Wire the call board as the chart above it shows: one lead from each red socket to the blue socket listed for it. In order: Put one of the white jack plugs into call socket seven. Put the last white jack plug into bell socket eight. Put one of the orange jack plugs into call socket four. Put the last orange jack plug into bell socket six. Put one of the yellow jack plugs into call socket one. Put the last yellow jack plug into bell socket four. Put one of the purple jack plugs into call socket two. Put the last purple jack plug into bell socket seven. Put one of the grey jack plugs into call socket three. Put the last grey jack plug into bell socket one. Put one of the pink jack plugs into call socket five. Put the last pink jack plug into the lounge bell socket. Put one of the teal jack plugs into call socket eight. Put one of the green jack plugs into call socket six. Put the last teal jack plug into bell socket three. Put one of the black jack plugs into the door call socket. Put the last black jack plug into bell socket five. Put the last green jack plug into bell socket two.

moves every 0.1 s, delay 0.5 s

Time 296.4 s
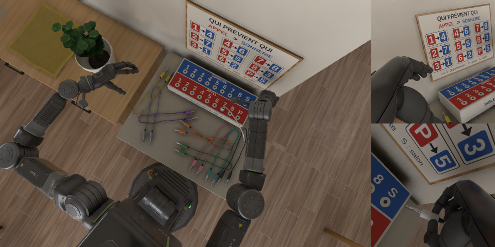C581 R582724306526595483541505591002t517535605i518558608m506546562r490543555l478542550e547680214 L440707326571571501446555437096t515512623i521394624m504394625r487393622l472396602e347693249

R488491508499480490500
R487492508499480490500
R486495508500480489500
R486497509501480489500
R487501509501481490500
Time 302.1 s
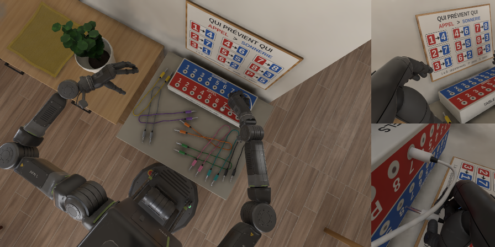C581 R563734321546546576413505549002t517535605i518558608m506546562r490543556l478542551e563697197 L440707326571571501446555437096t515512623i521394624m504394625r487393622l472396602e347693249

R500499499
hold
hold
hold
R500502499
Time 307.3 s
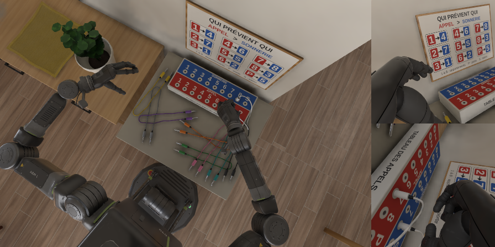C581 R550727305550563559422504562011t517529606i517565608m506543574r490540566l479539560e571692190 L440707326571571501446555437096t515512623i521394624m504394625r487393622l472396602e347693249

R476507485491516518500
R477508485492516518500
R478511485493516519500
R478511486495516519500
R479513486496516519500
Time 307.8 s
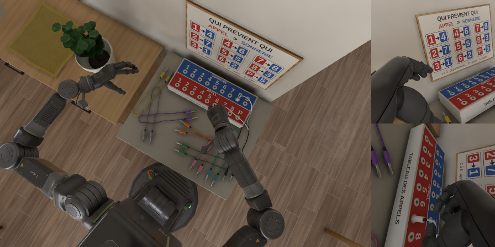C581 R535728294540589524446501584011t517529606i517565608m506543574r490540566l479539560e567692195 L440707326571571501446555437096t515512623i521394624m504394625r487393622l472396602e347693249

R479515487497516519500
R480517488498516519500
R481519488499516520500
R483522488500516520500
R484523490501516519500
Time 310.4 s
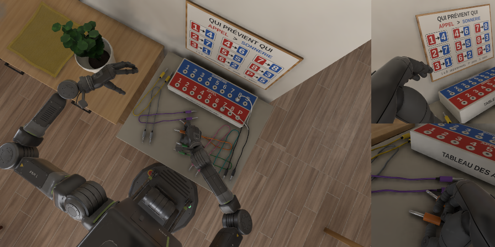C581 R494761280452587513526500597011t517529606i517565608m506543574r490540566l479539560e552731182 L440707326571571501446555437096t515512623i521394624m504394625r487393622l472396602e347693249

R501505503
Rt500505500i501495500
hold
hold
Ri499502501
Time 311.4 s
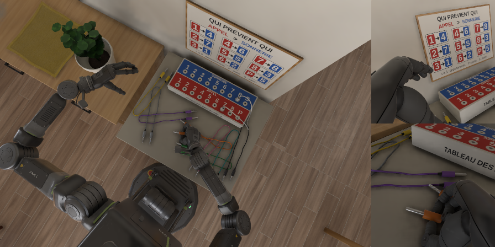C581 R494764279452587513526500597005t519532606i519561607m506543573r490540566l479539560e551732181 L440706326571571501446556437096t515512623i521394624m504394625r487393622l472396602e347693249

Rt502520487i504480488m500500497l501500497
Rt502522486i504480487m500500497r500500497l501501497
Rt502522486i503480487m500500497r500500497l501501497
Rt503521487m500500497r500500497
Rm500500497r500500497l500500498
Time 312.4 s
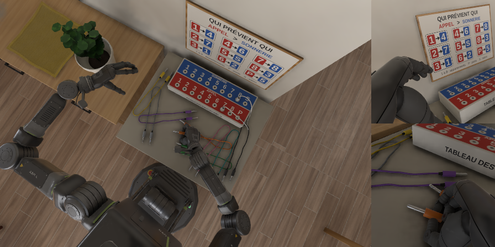C581 R493765279452587513526500597000t518537604i519559606m506544569r490540561l479540555e551733181 L439706326571571501446556437096t515512623i521394624m504394625r487393622l472396602e346693249

R502478506498490488500t501512494i503485492r500501498l500501498
R502477507498489487500t500508497i502489495m500501498
R503477509498489486500t500507497i502490495m500501499r499501499e503470526
R503477510499489485500t500508496i502490494r499502499
R504478510499489485500
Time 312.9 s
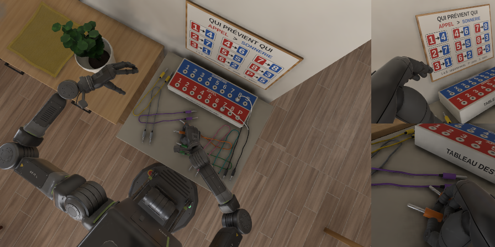C581 R494763279457590510521500598000t519538604i518559607m507544564r490541557l478541552e552730184 L440706326571571501446555437096t515512623i521394624m504394625r487393622l472396602e347693249

R504478511500489486500
R505479512501489486500
R506481512502489485500
R506481513503488485500
R506482513503488486500
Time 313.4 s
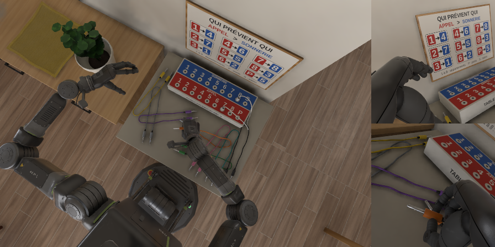C581 R496751283480598501502500600001t519537605i518559608m506545562r490542555l478542551e554716196 L440707326571571501446555437096t515512623i521394624m504394625r487393622l472396602e347693249

R506483514503489486500
R507484514504489486500e495476511
R507485514505489487500e498472509
R509486515506489487500e498474508
R509487515506489487500
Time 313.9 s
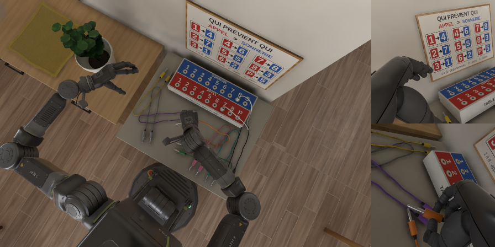C581 R499741290507600502480500598001t518537605i518559607m506545562r490543555l478542550e552703205 L440707326571571501446555437096t515512623i521394624m504394625r487393622l472396602e347693249

R508487516507488487500
R509489516507489487500
R509490516508489488500
R510491517508489488500
R511493517509489488500
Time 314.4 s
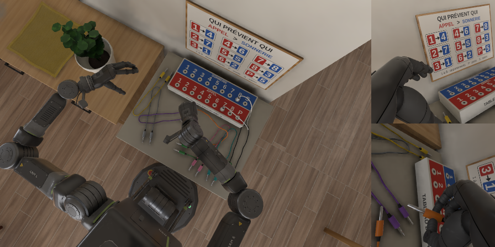C581 R503733298529595512462500593001t518537605i518559607m506545562r490543555l478542550e550690210 L440707326571571501446555437096t515512623i521394624m504394625r487393622l472396602e346692249

R511494517509488489500
R511496517510488489500
R511498517510489489500
R511501517511489490500
R511505516511489491500
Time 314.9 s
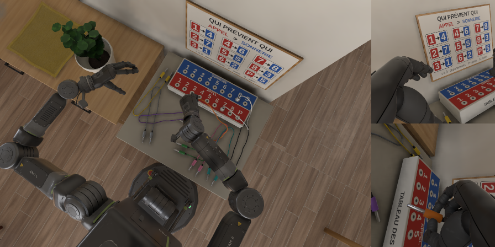C581 R509727309547582534442500581001t518537605i518559607m506545562r490543555l478542550e549685212 L440707326571571501446555437096t515512623i521394624m504394625r487393622l472396602e346692249

R510512514511489491500
R507516509511489492500
R504518502510490493500
R501516498509492494500
R501513498507494496500t500508497i502490493m500500501r500500501
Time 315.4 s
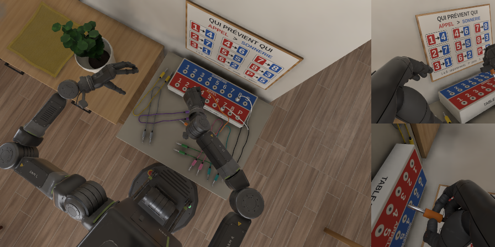C581 R514725319552565555427500569001t518537605i518559607m506545562r490543555l478542550e550686211 L440707326571571501446555437096t515512623i521394624m504394625r487393622l472396602e346692249

R500508498505496498500
hold
R500500499
hold
hold
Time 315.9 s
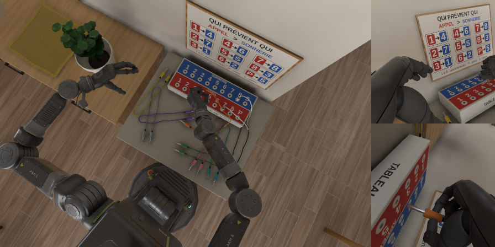C581 R518733325547543577415500552001t518537605i518559607m506545562r490543555l478542550e551697208 L440707326571571501446555437096t515512623i521394624m504394625r487393622l472396602e346692249

R501490499t501510495i501491496
R501482499
R501475499
R500471498
R500470498
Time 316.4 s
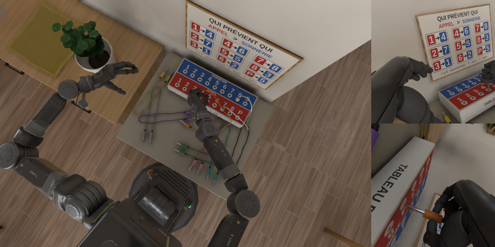C581 R517735325545539580413500549002t518535606i519558605m506545563r490543556l478542550e551701206 L440707326571571501446555437096t515512623i521394624m504394625r487393622l472396602e347692249

R500473499
R500477499
R500482499
R500490499
hold
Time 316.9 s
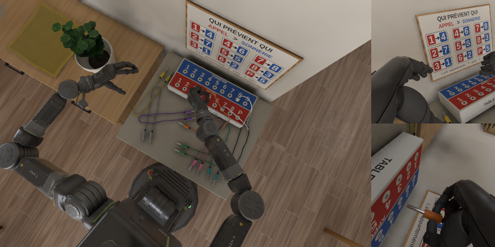C581 R518726325545539580413499549002t518535606i518559606m506545563r490543556l478542550e554694207 L440707326571571501446555437096t515512623i521394624m504394625r487393622l472396602e347692249

hold
R500500499
R500506500
R500513502501500501500
R500519501
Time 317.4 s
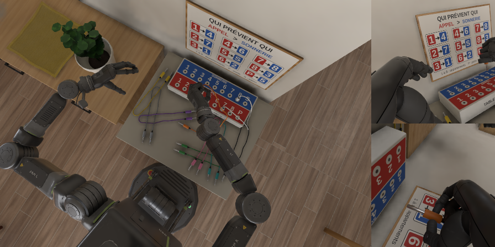C581 R517716325545539580413500549002t518535606i518559606m506545563r490543556l478542550e555686208 L440707326571571501446555437096t515512623i521394624m504394625r487393622l472396602e347692249

R500524500500500501500
R501526499t502511494i502492496
R501525499
R501521499
R500515499
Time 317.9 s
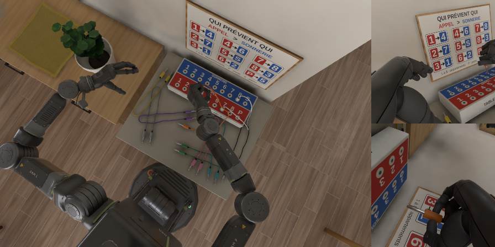C581 R517718326545539580413499549002t518535606i518559606m506545563r490543556l478542550e554689208 L440707326571571501446555437096t515512623i521394624m504394625r487393622l472396602e347692249

R500509498
R500505498
R500504499
R500504499
R500505499
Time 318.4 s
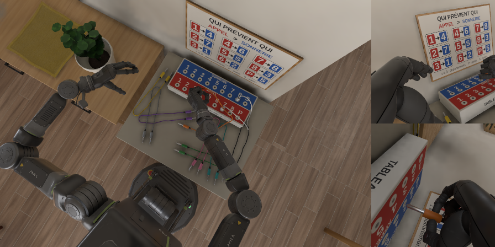C581 R517732326545539580413498549002t519536606i519559606m506545563r490543556l478542550e551699207 L440707326571571501446555437096t515512623i521394624m504394625r487393622l472396602e346692249

R501506498
R500504497
R500501496
hold
R500499498
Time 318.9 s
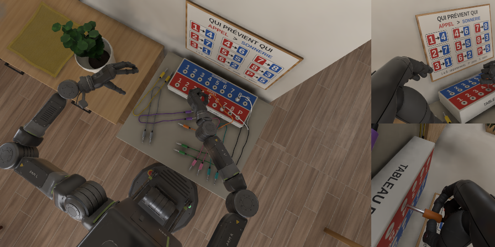C581 R517736326545539580413498549002t519536606i520559606m506545563r490543556l478542550e550702206 L440707326571571501446555437096t515512623i521394624m504394625r487393622l472396602e347692249

hold
hold
R500502498
R500505498
R501507499
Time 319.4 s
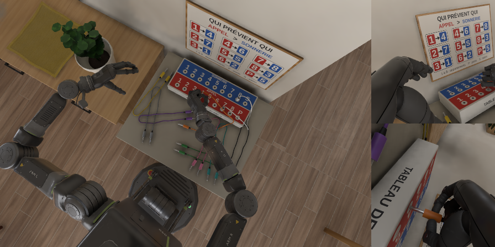C581 R517738325545539580413498549002t519536606i519559606m506545563r490543556l478542550e550704206 L440707326571571501446555437096t515512623i521394624m504394625r487393622l472396602e347692249

R501508499
R502510498t502513492i501489495
R502511498t503516491i502487494
R503511498t503518489i503485492
R503513497t504519488i502482489
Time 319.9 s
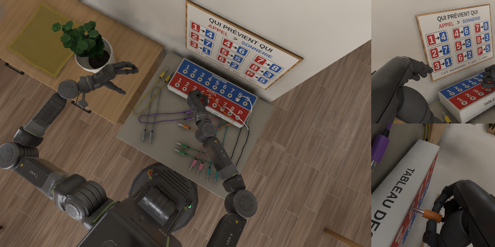C581 R517739325545539580413498549002t519536606i519559606m506545563r490543556l478542550e550705205 L440707326571571501446555437096t515512623i521394624m504394625r487393622l472396602e347692249

R504515497t504521486i500480486
R503515498t506521486
R503512498t506521487
Rt506520488i505479486
hold
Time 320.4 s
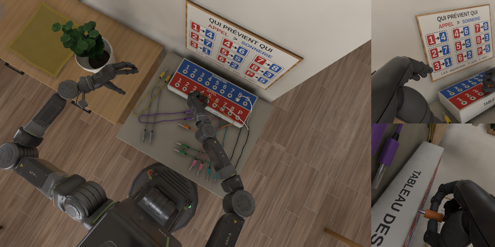C581 R517742325544539581413497549000t518537605i523559607m506545563r490543556l478542550e549708205 L440706326571571501446556437096t515512623i521394624m504394625r487393622l472396602e346692249

hold
R502503499
R501500500t504515492i503483490
R501499500t501505498i501494498
Rt499500500i499500500
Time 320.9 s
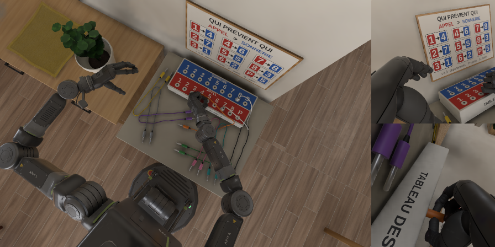C581 R518745325544539581413497549000t517538603i518560607m506545563r490543556l478542550e548710204 L440706326571571501446556437096t515512623i521394624m504394625r487393622l472396602e347692249

Rt499499500i499501500
Rt500498500i500501499
Rt500498500i500501499
Rt500496501i499503499
hold
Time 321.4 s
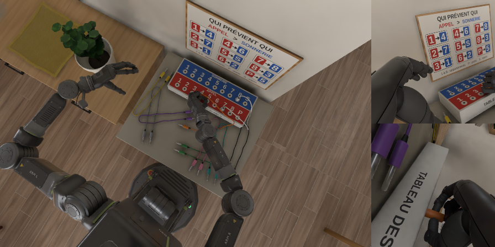C581 R518745325544539580413498549000t517537604i519560608m506545563r490543556l478542550e548709205 L440707326571571501446555437096t515512623i521394624m504394625r487393622l472396602e347693249

Rt500499500i500502500
Rt500498501m500499505r500498503l500498504
R500499498t501497501i500500501m500498507r500499503l500499503
R498495494m500499507r500498506l501498505
R496491490m500500506l501499504
R493487487t500499501m500500504r500499504l501499504
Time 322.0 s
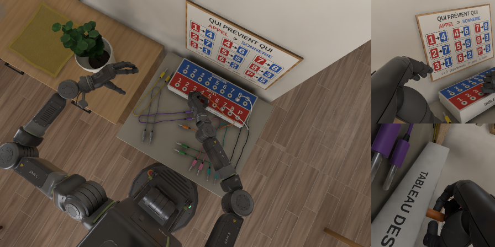C581 R518745325545539580413498549007t517533604i518564607m506545563r490543556l478542550e548709205 L440707326571571501446555437096t515512623i521394624m504394625r487393622l472396602e347692249

R492486485m500500503r500499503
R493487486r500500502l500500502
R495490489r500500502
R497494494m500500501
R499497498l501500501
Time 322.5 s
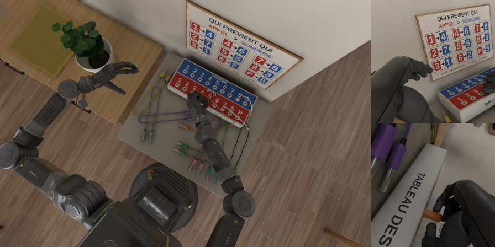C581 R517743323545539580413498549010t518530605i518565608m506544571r490541562l478539556e550709203 L440707326571571501446555437096t515512623i521394624m504394625r487393622l472396602e347692249

hold
hold
R497491492
R494484485499501501500
R494481482494506504500
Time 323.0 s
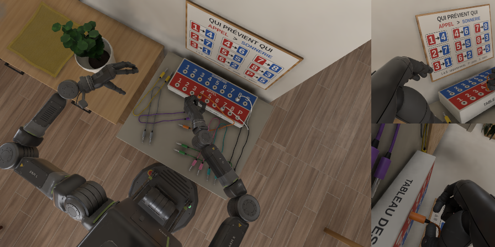C581 R514738317545539580413498549010t517529606i518565608m506544573r490540565l478539559e553709201 L440706326571571501446555437096t515512623i521394624m504394625r487393622l472396602e347692249

R494484483489511507500e502482508
R495487484487513509500e498482511
R496490484486514511500
R497492484486515513500
R498494484486515513500
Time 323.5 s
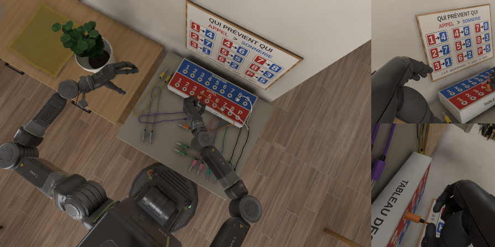C581 R512735314545540580413498550010t517529606i518565608m506543574r490540566l479539560e555708200 L440707326571571501446555437096t515512623i521394624m504394625r487393622l472396602e347693249

R500497484487515514500
R500499484488515515500
R501502484489515515500
R501503485490515515500
R502505485491515516500
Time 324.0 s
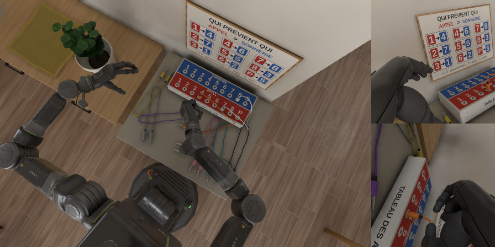C581 R510730305552565556428498569010t517529606i518565608m506543574r490540566l479539560e555700203 L440707326571571501446555437096t515512623i521394624m504394625r487393622l472396602e347693249

R502507486491515517500
R503509486492515518500
R503510488494515517500e502512493
R503512488495515517500e502514491
R503513489496515518500e501517489
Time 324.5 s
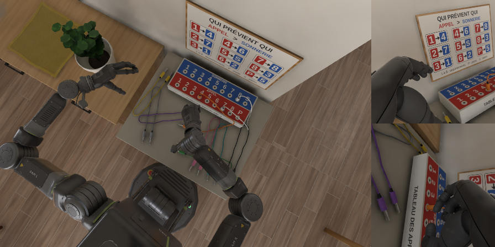C581 R510731296542587525450498587010t517529606i518565608m506543574r490540566l479539560e553701205 L440707326571571501446555437096t515512623i521394624m504394625r487393622l472396602e347693249

R503514490497515519500
R502516491498515519500
R501517492499515519500
R502517493500515518500
R501517494502515518500
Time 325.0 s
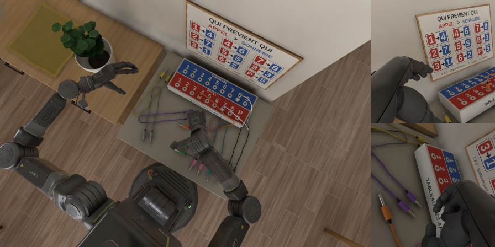C581 R510737288516599504477499597010t517529606i518565608m506543574r490540566l479539560e554708201 L440707326571571501446555437096t515512623i521394624m504394625r487393622l472396602e347693249

R500517495503514518500
R500516497503513517500
R500514498503511514500
R499511498503509511500
R499508499503507508500
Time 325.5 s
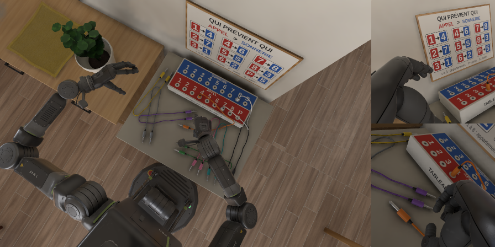C581 R509745284484599501502500600010t517529606i518565608m506543574r490540566l479539560e554720192 L440707326571571501446555437096t515512623i521394624m504394625r487393622l472396602e347693249

R500504499502504505500
hold
R501499500500500500500
hold
R499500500
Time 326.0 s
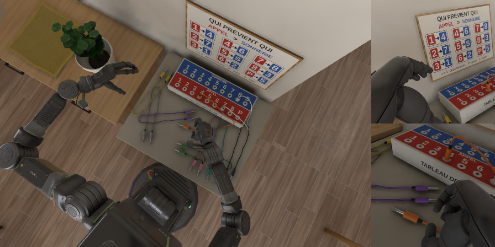C581 R508754283456589513527500596010t517529606i518565608m506543574r490540566l479539560e551732181 L440706326571571501446555437096t515512623i521394624m504394625r487393622l472396602e347693249

R494503502
R488506504500501500500
R483509506
R482512506500501500500
R487513503
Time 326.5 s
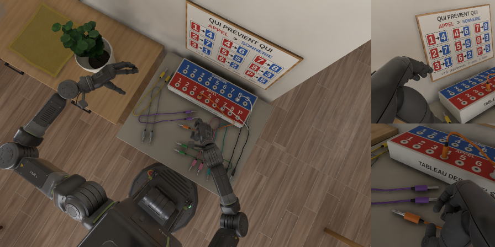C581 R508755283452587516531500595010t517529606i518565608m506543574r490540566l479539560e550734180 L440706326571571501446555437096t515512623i521394624m504394625r487393622l472396602e347693249

R493511500
R496508495
R496505491
R497505488e502503492
R497506489
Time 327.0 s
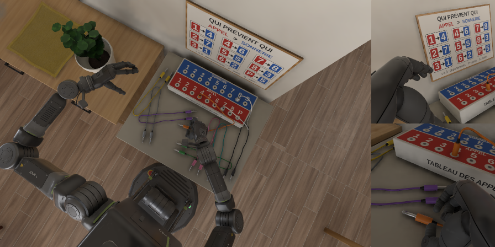C581 R501759285453587516532500595010t517529606i518565608m506543574r490540566l479539560e545736182 L440707326571571501446555437096t515512623i521394624m504394625r487393622l472396602e347693249

R499506495
R501505501
R502505502
Rt499505500i500495500
hold
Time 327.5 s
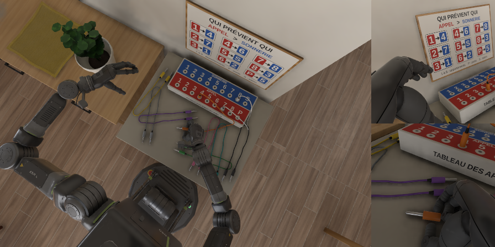C581 R498763283453587516532500595010t517529606i518565608m506543574r490540566l479539560e543739180 L440706326571571501446555437096t515512623i521394624m504394625r487393622l472396602e347693249

hold
Rt500502501i500501501
Rt500497500i500499500
Rt501507497i502491496m500500499r500500499l500500499
Rt502516491i504482490m500500497r500500497l500500497
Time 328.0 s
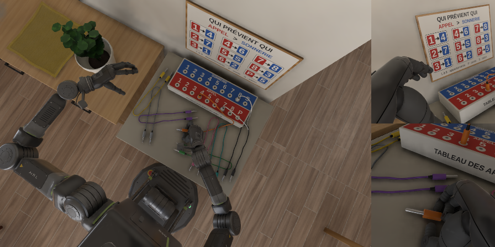C581 R497764282453587517532499595009t518530606i518564607m507543574r490540566l479539559e543739179 L439706325571571501446556437096t515512623i521394624m504394625r487393622l472396602e347693249

R501504500t503523486i505478485m500500497
Rt502522487i505479486m500500497r500500497l501500497
Rt502522487m500500497r500500497
Rm500500497l501501498
Rt502522486i505479486m500500497r500500497l500500498
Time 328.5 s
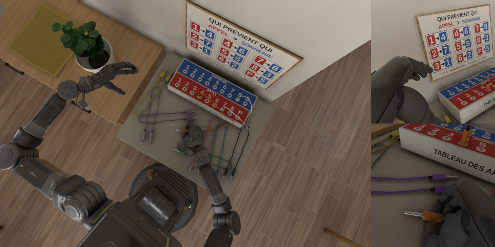C581 R498764282453587517532499595004t518533605i518560607m507543574r490540566l479539559e543739179 L439706326571571501446556437096t515512623i521394624m504394625r487393622l472396602e347693249

hold
R501499500499499499500t502522485i505478486m500500497r500501497l500500498
R502492501498497496500
R503483504497495493500
R504475506497493490500t501519488i504480487m500501498r500501498l500501498
